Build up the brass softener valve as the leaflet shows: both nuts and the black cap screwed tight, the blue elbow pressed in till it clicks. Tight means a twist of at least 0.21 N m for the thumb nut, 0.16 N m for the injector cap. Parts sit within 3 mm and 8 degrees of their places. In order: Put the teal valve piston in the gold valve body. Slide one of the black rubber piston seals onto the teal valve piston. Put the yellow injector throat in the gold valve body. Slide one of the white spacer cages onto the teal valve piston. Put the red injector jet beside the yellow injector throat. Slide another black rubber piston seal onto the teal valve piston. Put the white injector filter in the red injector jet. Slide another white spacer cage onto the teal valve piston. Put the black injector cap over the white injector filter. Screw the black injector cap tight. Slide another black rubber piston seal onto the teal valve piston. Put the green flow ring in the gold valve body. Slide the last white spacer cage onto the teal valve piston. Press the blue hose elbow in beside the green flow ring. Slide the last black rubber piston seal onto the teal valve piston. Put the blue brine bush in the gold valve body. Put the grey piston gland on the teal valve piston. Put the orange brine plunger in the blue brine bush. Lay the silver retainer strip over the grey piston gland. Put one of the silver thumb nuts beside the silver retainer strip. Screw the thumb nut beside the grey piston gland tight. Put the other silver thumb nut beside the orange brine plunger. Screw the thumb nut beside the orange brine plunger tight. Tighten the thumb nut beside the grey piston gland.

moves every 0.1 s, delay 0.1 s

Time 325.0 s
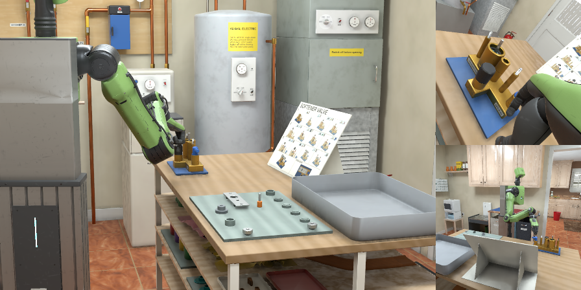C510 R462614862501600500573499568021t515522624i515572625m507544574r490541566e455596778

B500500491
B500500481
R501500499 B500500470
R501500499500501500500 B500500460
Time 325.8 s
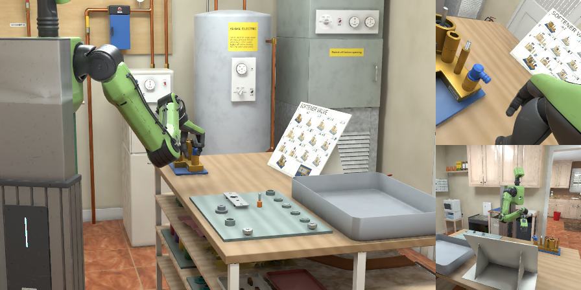C510 R486614840501600499587499550021t515522624i515572625m507544574r490541566e461596760

B500500425
B500500422
R500500500 B500500419
B500500418
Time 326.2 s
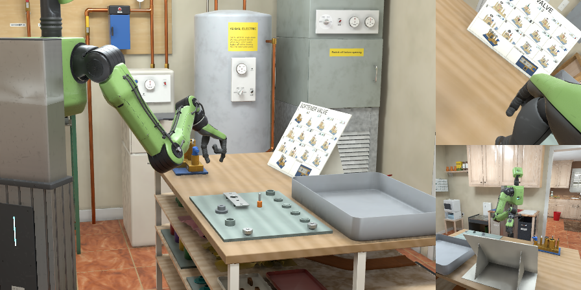C510 R504614815501600499595499532021t515522624i515572625m507544574r490541566e464596744

B500500419
B500500421
B500500423
B500500428
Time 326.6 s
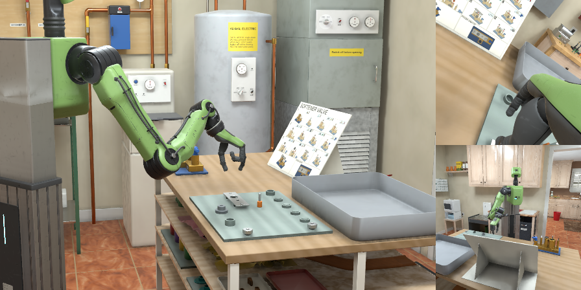C510 R520614778501600499600499506021t515522624i515572625m507544574r490541566e462596717

B500500434
B500500441
B500500448
B500500457
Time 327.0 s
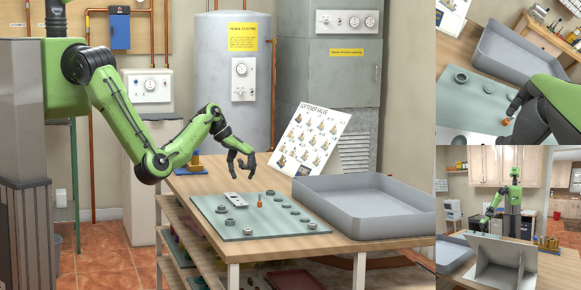C510 R525614750500600499599499487021t515522624i515572625m507544574r490541566e457596702

B500500467
R500500501 B500500477
B500500487
hold
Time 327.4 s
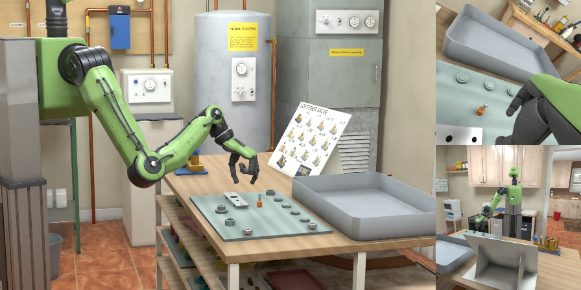C510 R525614739500600499598500480021t515522624i515572625m507544574r490541566e454596696

R500499501
hold
hold
hold
R490506496500500500500
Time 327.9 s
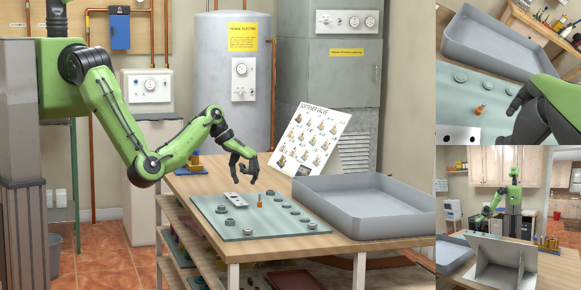C510 R525614739500600499598500480021t515522624i515572625m507544574r490541566e454596696

R479512492
R469517487
R464518485500499500500
R468517487500499501500
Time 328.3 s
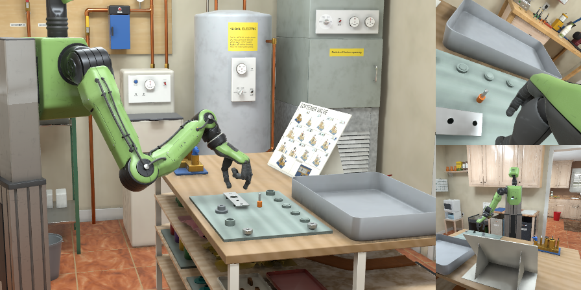C510 R518618736500600499598500480021t515522624i515572625m507544574r490541566e447597689

R477513490
R488508496
hold
R499501501
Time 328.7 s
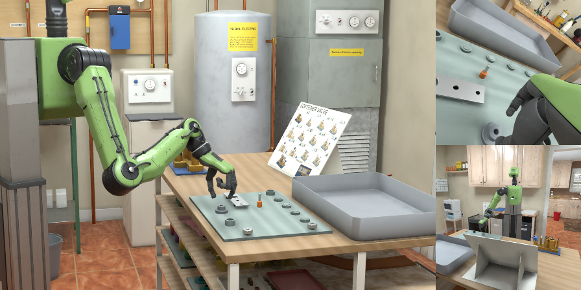C510 R507624732499600499598500481021t515522624i515572625m507544574r490541566e439597681

hold
R499501500500500500500
R500508500500498500500
R501516500500496500500
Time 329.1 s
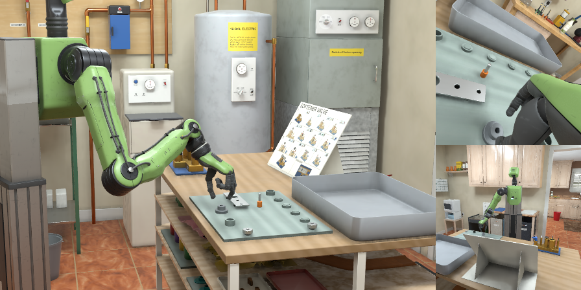C510 R507625732499600499598501482021t515522624i515572625m507544574r490541566e438597681

R501516500500495500500
R501512500500496500500
R500509501
R500507500500498500500
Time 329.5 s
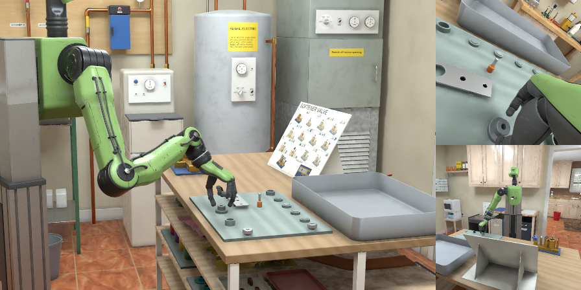C510 R508631732499600499599501487021t515522624i515572625m507544574r490541566e436598680

R500504500
hold
hold
Rt501504500i500497500
Ri500496500
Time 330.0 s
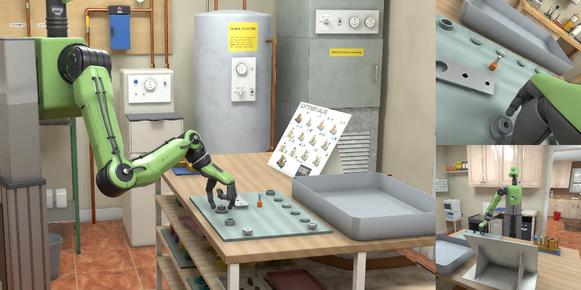C510 R508632732499600499599501489021t515522624i515572625m507544574r490541566e435598680

Rt500504500i500496500
Rt500503500i500496500
Rt500503500i500496500
Rt500503500i500496500
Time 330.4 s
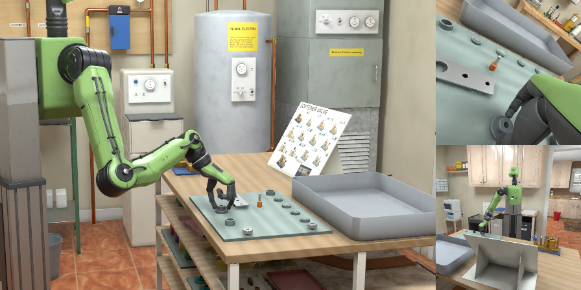C510 R508632732499600499599501489014t515527624i515567625m507544574r490541566e435598680

Rt500503500i500496500
Rt500499500i500499500
Rt500504499i500495499m500500499r500500499
Rm500500497r500500497
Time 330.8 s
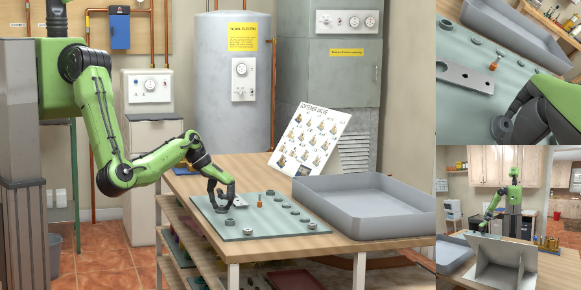C510 R508632732499600499599501489012t515527624i515565626m507544574r490541566e435598680

Rt501506499i501494499
Rt500506499m500500497r500500497
Rm500500497r500500497
Rm500500497
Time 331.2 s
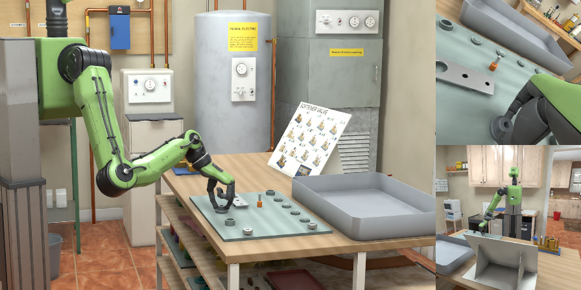C510 R508632732499600499599501489011t515528624i515564626m507544570r490541562e435598680

Rm500500497r500501498
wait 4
R500501500
hold
hold
R501493500500502500500
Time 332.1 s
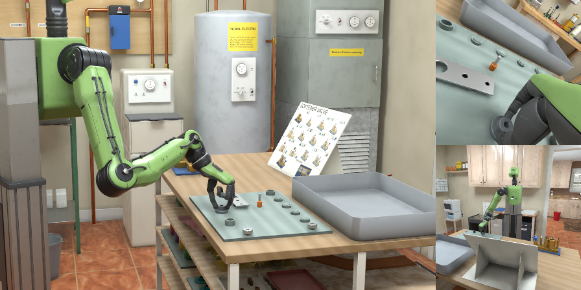C510 R508632732499600499599500489011t515528624i515565626m507544567r490542560e435598680

R503485502500504500500
R513481511500501499500
R523482519500497499500
R532481526500495499500
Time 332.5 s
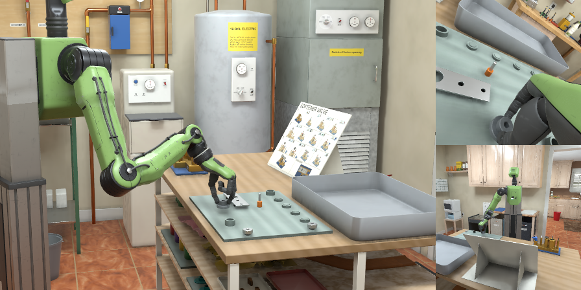C510 R511626734500600499599500487011t515529624i515565626m507544567r490542560e441598685

R536480530500494499500
R538479531500493499500
R537478530500493499500
R536477530500493499500
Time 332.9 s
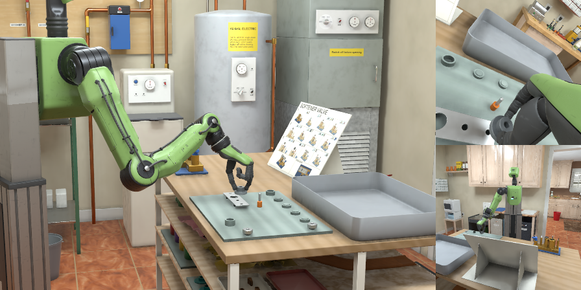C510 R527618747501600499600499496011t515529624i515565626m507544567r490542560e453597703

R536476530500493499500
R536475531500493500500
R535475530500493500500
R533474529500493499500
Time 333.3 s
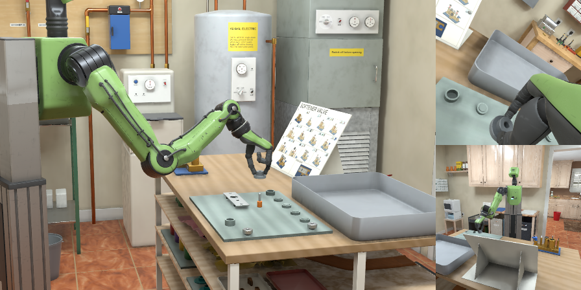C510 R542607760501600499600499506011t515529624i515565626m507544567r490542560e466589719

R530475527500493499500
R524478523500494499500
R518483517500496499500
R509491509500498499500
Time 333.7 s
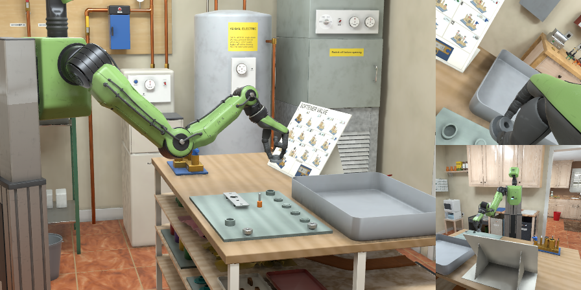C510 R554598771501600499599499516011t515529624i515565626m507544567r490542560e474580730

R503497503
R500500500t501505499r500500499
hold
hold
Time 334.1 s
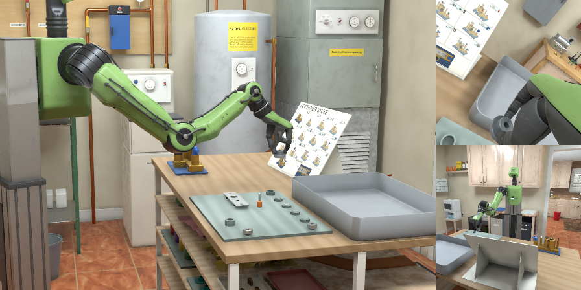C510 R556596772502600499598498517011t515529624i515564626m507544567r490542559e475579731

R500500500500500500500 B500500505
B500500516
B500500529
R499500502 B500500541
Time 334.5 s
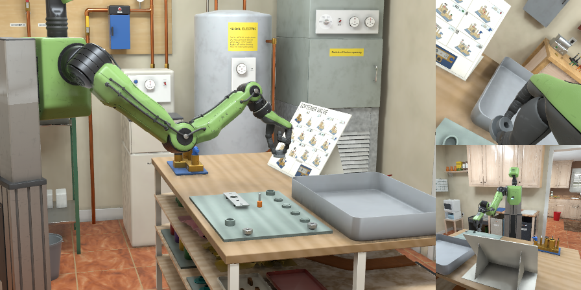C510 R555596775502600499598498519011t516528624i515564626m507544567r490542559e475579733

B500500551
B500500560
B500500567
R500499501 B500500573
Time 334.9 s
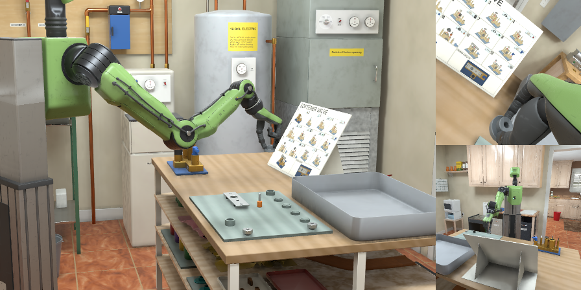C510 R546596806502600500593498536011t516528624i515564626m507544567r490542559e474579753

B500500577
R499500501 B500500579
B500500579
B500500578
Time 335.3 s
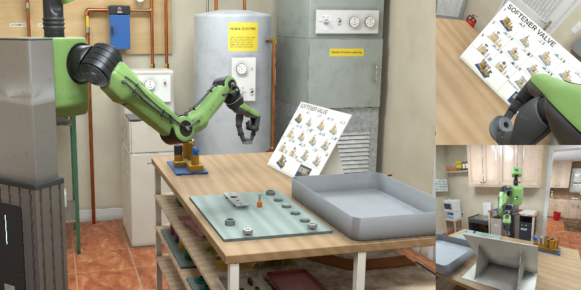C510 R526597844502600500583498556011t516528624i515564626m507544567r490542559e468579776

B500500575
B500500569
B500500562
B500500553
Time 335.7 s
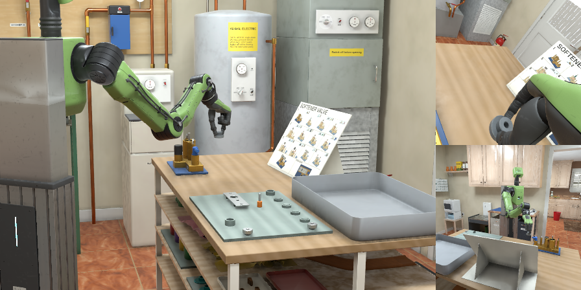C510 R500597874502600500569498572011t516528624i515564626m507544567r490542559e458579795

R500499499 B500500544
B500500533
B500500521
R501500500 B500500509
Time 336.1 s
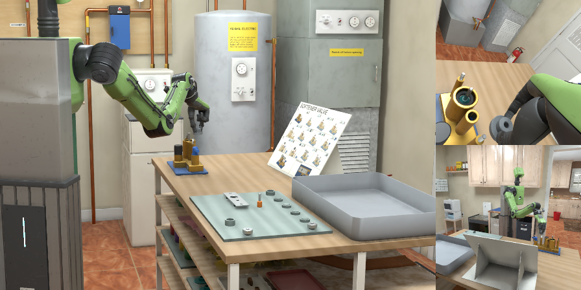C510 R482596888502600501560498580011t516528624i515564626m507544567r490542559e452579803

R501500499
hold
R500500500
hold
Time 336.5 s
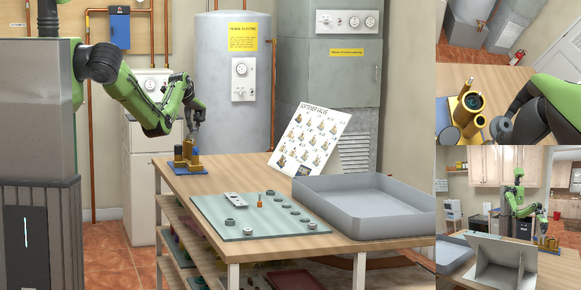C510 R481596889502600501559498581011t516528624i515564626m507544567r490542559e451579804

hold
hold
R497499511500497500500
R493499523499494501500
R489499534498492501500
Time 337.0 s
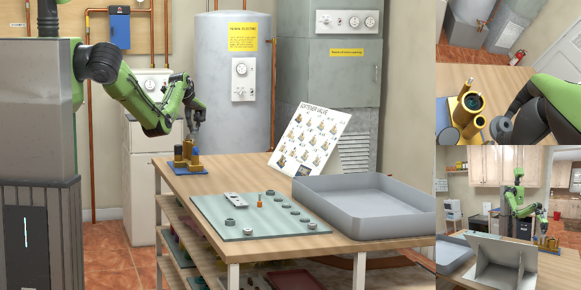C510 R481596892502600501557498582011t516528624i515564626m507544567r490542559e450576807

R488500537498491501500
R489502531499492501500
R491504521500494500500
R495504510
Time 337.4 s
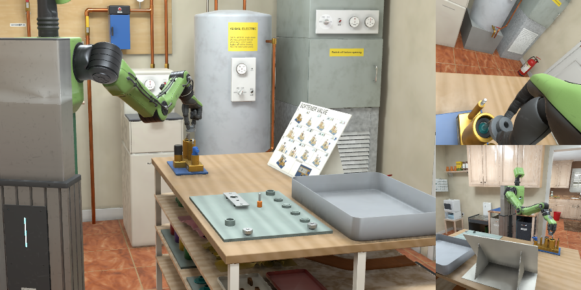C510 R477597905500600498548502588011t516528624i515564626m507544567r490542559e447567816

hold
hold
R500500500500500500500
hold
hold
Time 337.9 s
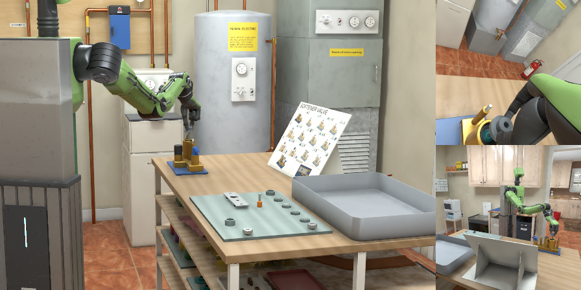C510 R476598907501600498545502589011t516528624i515564626m507544567r490542559e446565817

hold
hold
R499499500
R499499501
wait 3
R501501500
R501503500501501500500
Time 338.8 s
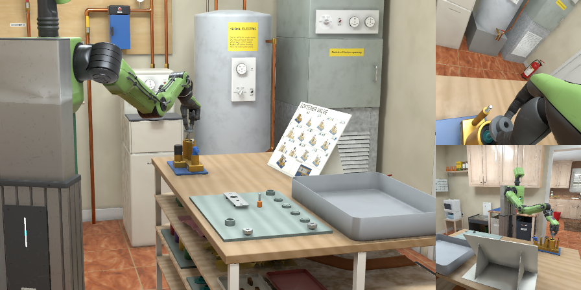C510 R475598908500600498545502589011t516528624i515564626m507544567r490542559e446565817

R501509500
R500516500
R500515500
R500511500
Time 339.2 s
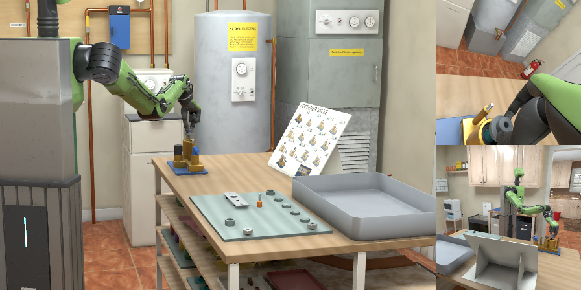C510 R476601908500600499546501589011t516528624i516564626m507544567r490542559e446566817

R500508500
R500507499
R500507500
R500507500
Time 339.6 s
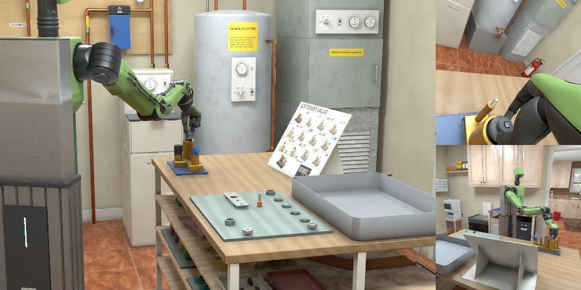C510 R476605908500600499546501589011t516528624i516564626m507544567r490542559e446567816

R499507500
R500507499
R501505500
hold
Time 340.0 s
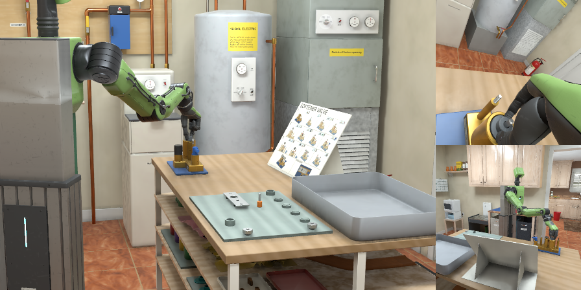C510 R476609907500600499546501589011t516528624i516564626m507544567r490542559e445568816

hold
hold
Rt500504499i500496499
Rt500501500i500499500
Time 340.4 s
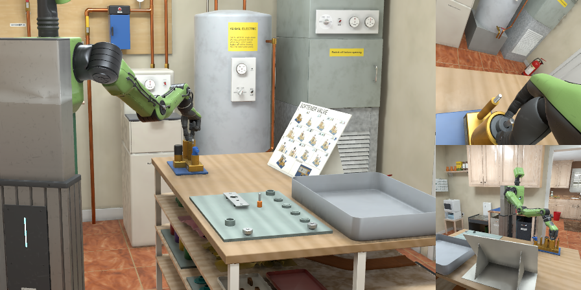C510 R476609907500600499546501589011t516528624i516564626m507544567r490542559e445568816

Rt500499500i500501500
Rt500498500i500502500
Rt500496500i500504500
Rt500495500i500505500
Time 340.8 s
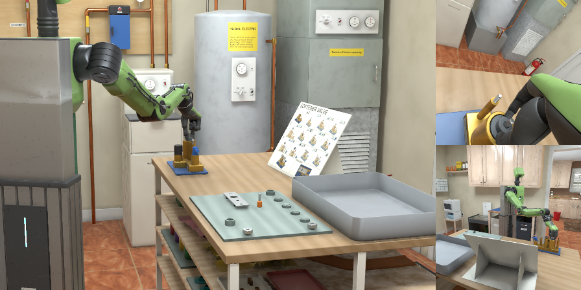C510 R476609907500600499546501589013t516527624i516565626m507544567r490542559e446568816

Rt500495500i500507500m500500502r500499503
Rt499497500i499507500r500499505
Rt499500500i499508500m499500506r500499506
hold
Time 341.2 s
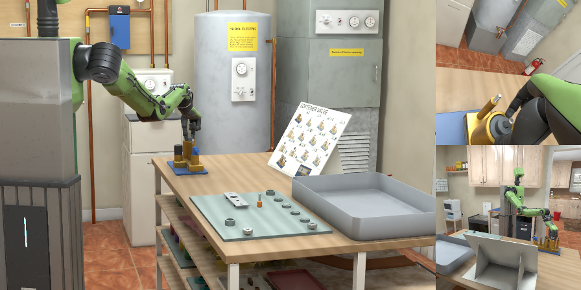C510 R476609907500600499546501589021t516522624i515571625m507544569r490540562e446568816

R499499500i500499500m500500504
R499492500m500500502r500500501
R500485499t500505500i500497500r500500501
R506482491501502498500i500496500
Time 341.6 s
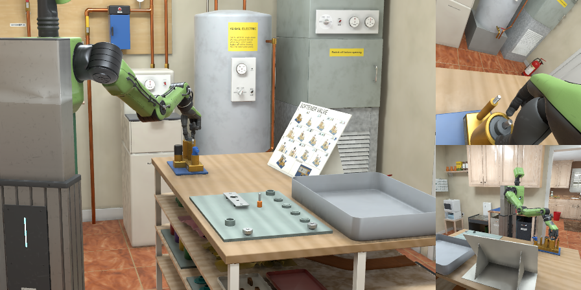C510 R476607908500600499546501589020t515523624i515572625m506543574r490540565e446568816

R510485480501504498500i500496500
R507489470501505498500t500503500i500496500
R501492465502504498500i500495500
R498495467501504498500t500501500i500499500
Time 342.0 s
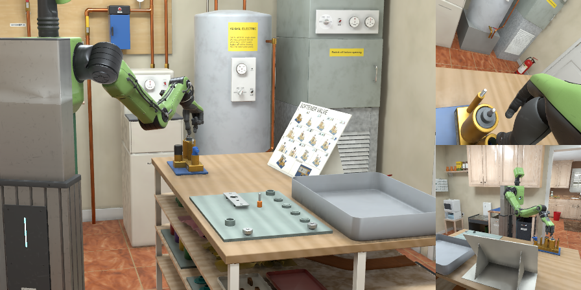C510 R479600896504600502551497586012t515528624i515567625m506543574r490540566e448577807

R497496474501503499500t500505499i500495499m500500498r500500498
R498497486t500501500i500498500m500500501r499500500
R499500495t500504499i500495499m500500499r500500499
R500500500499500500500t500498500i500500501m500500501r500500501
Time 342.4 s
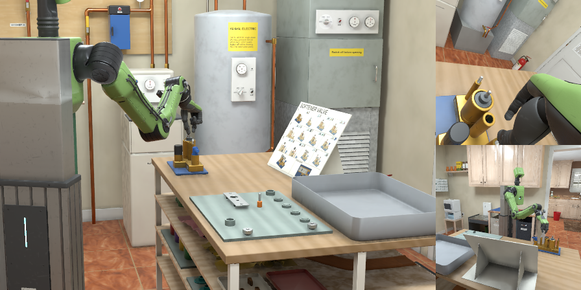C510 R478599889505600503554495584008t515531624i515564625m506543574r490540565e449582801

Rm500500501
hold
B500500495
B500500485
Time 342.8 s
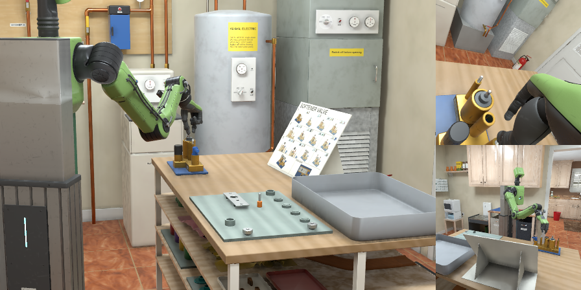C510 R478599889505600502554496584010t515529624i516564626m506543574r490540566e450582802

B500500473
R501500499 B500500463
B500500453
R500500499 B500500444
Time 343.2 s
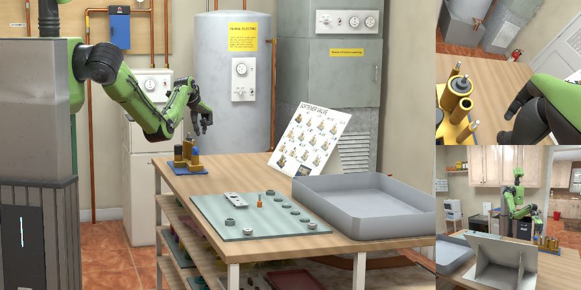C510 R494599877505600501562496578010t515529624i516564626m506543574r490540566e456582793

R500500499 B500500437
B500500431
B500500426
R500500499 B500500422
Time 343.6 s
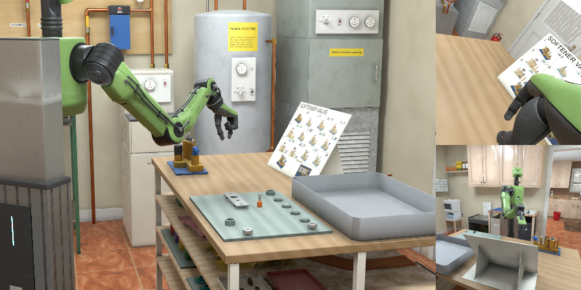C510 R519599850506600500577496564010t515529624i516564626m506543574r490540566e465582775

B500500419
B500500419
B500500420
B500500423
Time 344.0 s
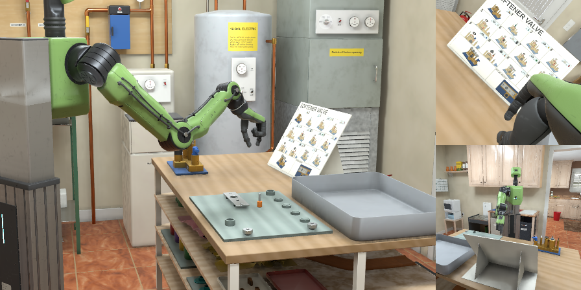C510 R539599816505600499588496547010t515529624i516564626m506543574r490540566e470582758

B500500426
B500500432
B500500439
B500500447
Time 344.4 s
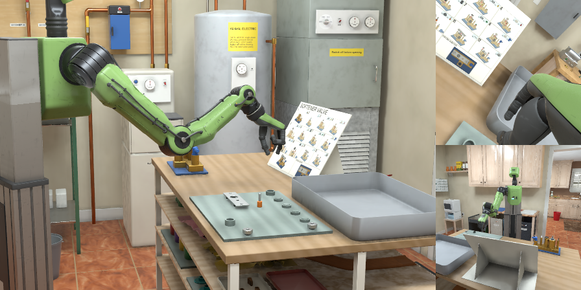C510 R553599775505600498597496525010t515529624i516564626m506543574r490540566e472582731

R500500501 B500500456
B500500466
B500500476
R500499501 B500500487
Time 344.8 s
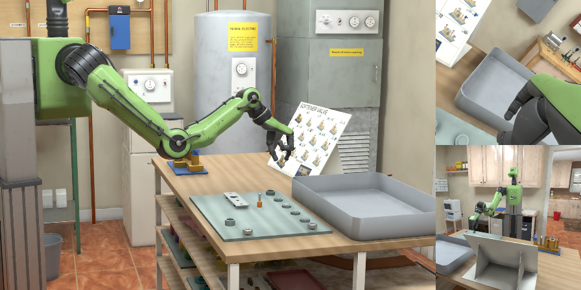C510 R556599756505600498599496514010t515529624i516564626m506543574r490540566e471582721

R500499502
hold
hold
hold
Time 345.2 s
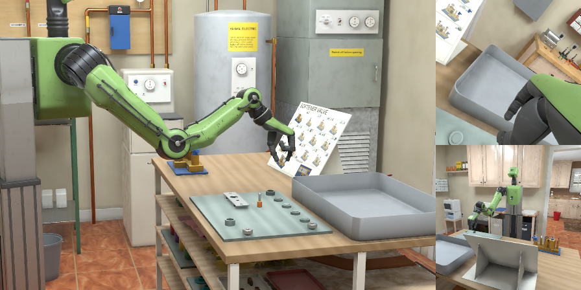C510 R556599755505600498599496514010t515529624i516564626m506543574r490540566e471582720

hold
R493508498
R486516495500501499500
R478524491501502499500
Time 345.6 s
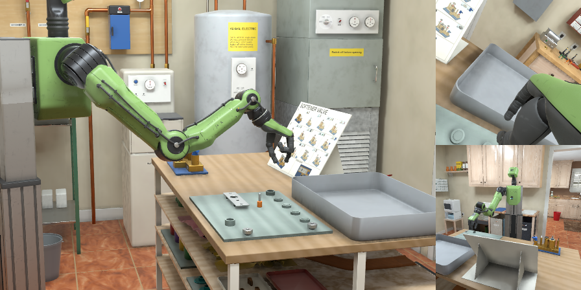C510 R553602754505600498599495513010t515529624i516564626m506543574r490540566e468585719

R474528489501502499500
R472530488501501499500
R473528489501501499500
R477524491501501500500
